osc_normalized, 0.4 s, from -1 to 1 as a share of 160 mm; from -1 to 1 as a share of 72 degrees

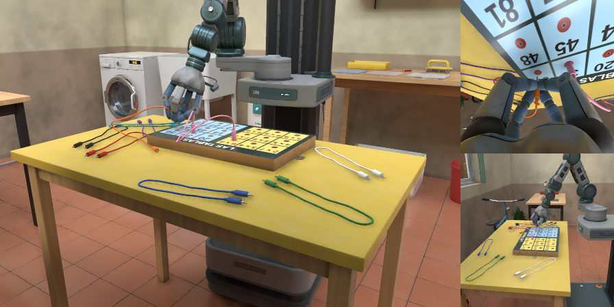R 462 -164 77, 38 -21 -90, 90 31 31, 10, tips 0 -12 154, 12 0 154, 0 17 156, -18 0 156. Base. Camera 1471 548 349, -85 -44 -31, -46 89 -1

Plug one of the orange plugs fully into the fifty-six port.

[-0.004, 0.008, -0.047, 0.000, 0.000, 0.000, 1.00, 0.000, -0.003, 0.006, 0.000, 0.000, 0.000, 0.000, 0.000, 0.000, 0.007, 0.006, 0.002, 0.000, 0.000, 0.000]
